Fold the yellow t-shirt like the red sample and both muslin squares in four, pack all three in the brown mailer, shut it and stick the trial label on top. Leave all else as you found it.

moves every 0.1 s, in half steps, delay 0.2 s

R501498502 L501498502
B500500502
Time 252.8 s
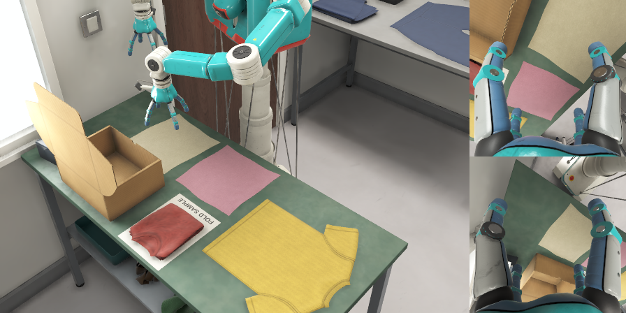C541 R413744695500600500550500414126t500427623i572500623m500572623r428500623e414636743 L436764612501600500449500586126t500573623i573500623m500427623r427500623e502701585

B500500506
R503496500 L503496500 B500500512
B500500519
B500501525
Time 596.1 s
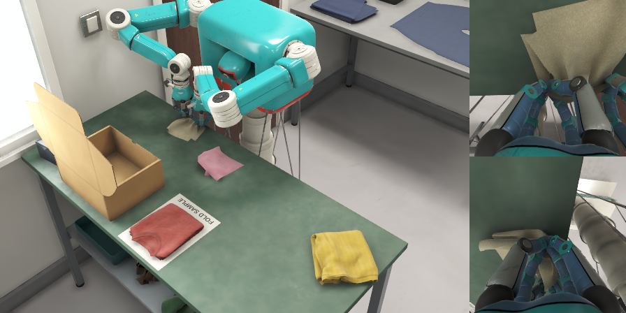C541 R442809678501600492600500504000t500495623i504500624m500506622r490500624e384731718 L460810660492600498400492499000t500508619i502500623m500494625r491500621e486746594

R498496504t500483500i521500498m500519501r485500499 L503498498t500518504i523500500m500481498r484500502
Rt500477500i523500499m500523502r481500499 L503498498501500502500t500521504i527500500m500479499r480500502
R498498501t500481502m500526503r479500500 L503496498t500519504i527500502r478500503
R498498504m500512502r489500501 L503496498t500507501i514500501r489500501
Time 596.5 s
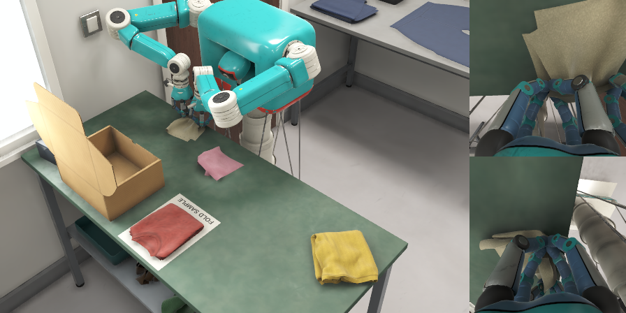C541 R442809678501600492600500504004t500491621i507500622m500508619r489500622e384731719 L461810660492600498400492499008t500513620i504500620m500491622r490500620e486746593

Ri505500501m500503501r496500501 Li505500501r497500501
R498496504r501500501 L504498499t500498500i500500501r501500500
hold
R498498504r501500500e498494504 L503498498
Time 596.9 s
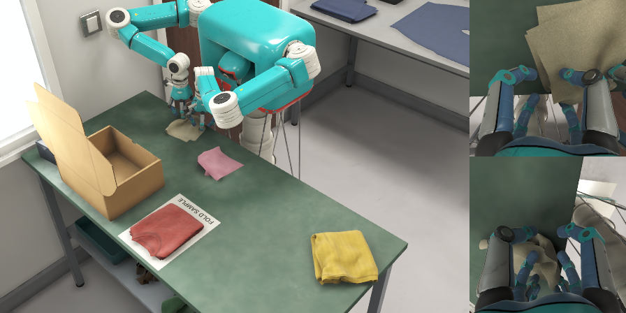C541 R441809679501600492600500504044t500472623i527500623m500530623r471500623e384731720 L461810659492600498400492499042t500529623i528500623m500473623r471500623e487746592

Re500494500 L503496498
hold
R501496502
hold
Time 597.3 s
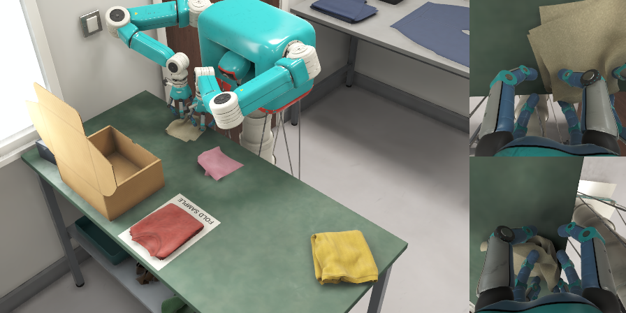C541 R441809679501600492600500504042t500472623i528500623m500528623r472500623e384730720 L462810659492600498400492499042t500528623i528500623m500472623r472500623e487746592

hold
R500490503499500498500 L503490498
R496480505 L505480497502500499500
R493472507502500499500e498472514 L507472495
R495470506503500498500e505430494 L509470491502500499500
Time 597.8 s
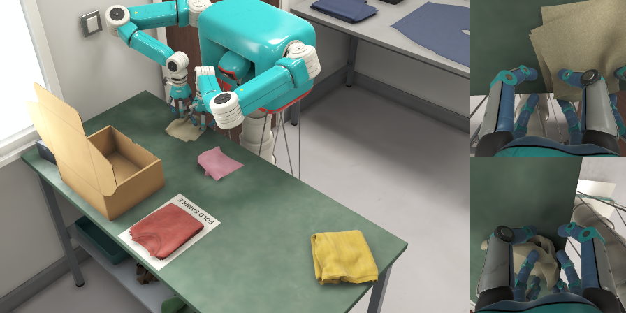C541 R440808680501600492600499504042t500472623i528500623m500528623r472500623e384729721 L462808658492600498400492499041t500528623i528500623m500472623r472500623e487745591

R500474503502498496500e526382460 L509474491500500497500
R498478504e549352441 L507478493500500497500
R493480507502502499500e562362442 L507480495502500499500
R492478506e562390456 L507480495502500499500
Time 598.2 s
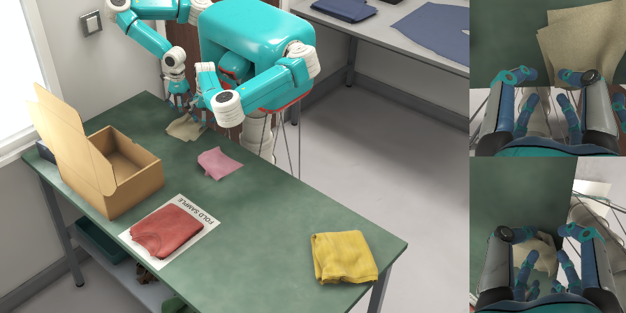C541 R439803681503600493600497504042t500472623i528500623m500528623r472500623e386714719 L463803657493600499400493499041t500528623i528500623m500472623r472500623e488743589

R491472504503500500500e553416475 L506474491500500497500
R488466504 L507466485500500497500
R483462500504500502500e509466530 L506462481500500497500
R478462493504500502500e498484538 L504462478499500496500
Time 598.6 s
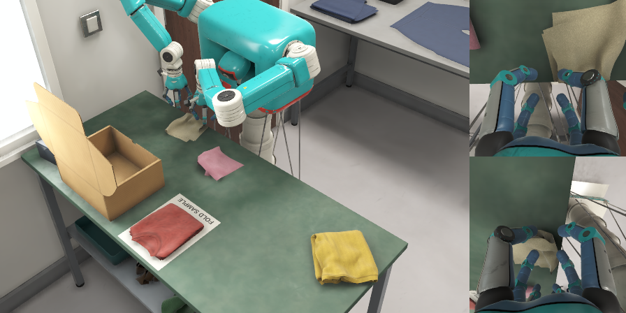C541 R437798682503600494600497503042t500472623i528500623m500528623r472500623e398688710 L465798655495600500400495499041t500528623i528500623m500472623r472500623e489740587

R475464488504500502500e497488534 L499464474499500496500
R475468486504500502500 L496466471499500496500
R477472485504500502500 L495472472
R474474484504500502500 L495474472500500497500
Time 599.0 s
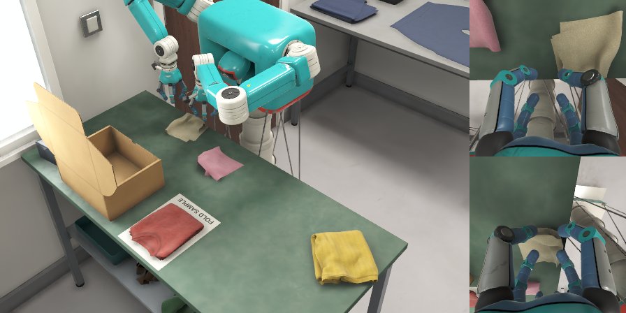C541 R432790680502600497600498503042t500472623i528500623m500528623r472500623e399683717 L465791650497600501400497499042t500528623i528500623m500472623r472500623e492735583

R478480486 L495478476500500497500
R484484487501500502500 L495482479499500498500
R489488491 L496488488
hold
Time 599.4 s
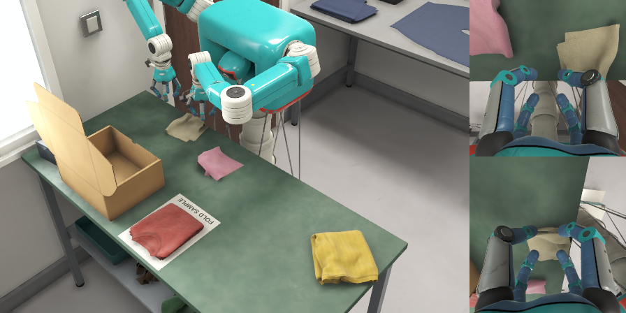C541 R427786677501600499600499503042t500472623i528500623m500528623r472500623e399681721 L464786644500600501400500499042t500528623i528500623m500472623r472500623e495732579

hold
hold
B500500502
B500500507
B500500514
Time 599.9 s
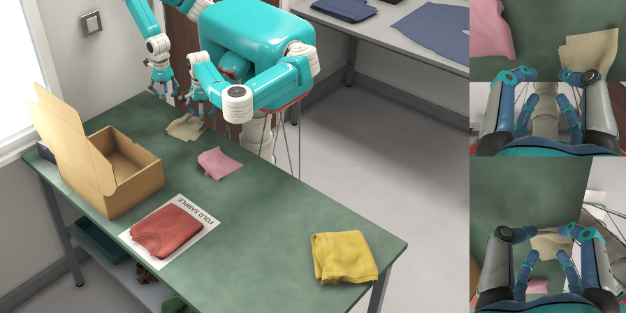C541 R426785676500600499600500503042t500472623i528500623m500528623r472500623e399681721 L463785643500600500400500499042t500528623i528500623m500472623r472500623e496731578

B500500522
L503498500 B500501528
R503498500 B500502533
B500503538
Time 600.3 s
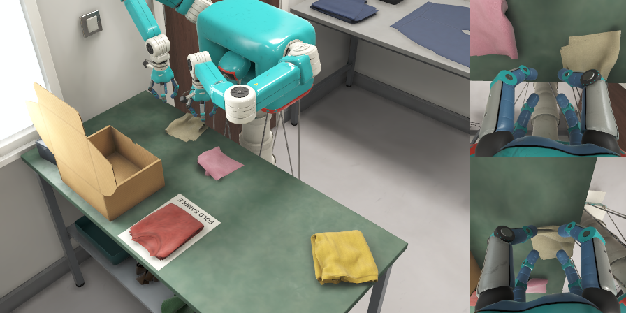C541 R426785673500600499600500506042t500472623i528500623m500528623r472500623e398681718 L465785641500600500400500496042t500528623i528500623m500472623r472500623e499731578

B500504544
R500498500 L503498500500498500500 B500506549
B500507553
B500509557
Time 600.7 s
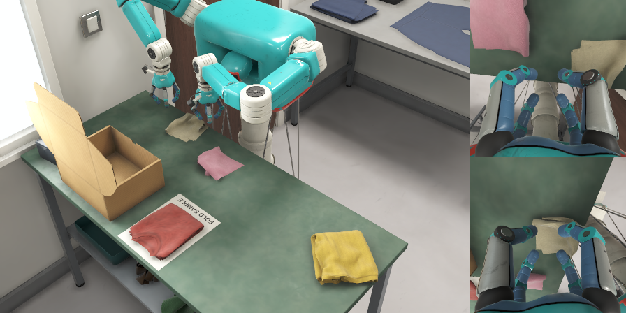C541 R428785664500600499598500518042t500472623i528500623m500528623r472500623e395681705 L470785637500600500401500484042t500528623i528500623m500472623r472500623e511731578

R502498499 B500511562
B500513567
B501515571
B502517573
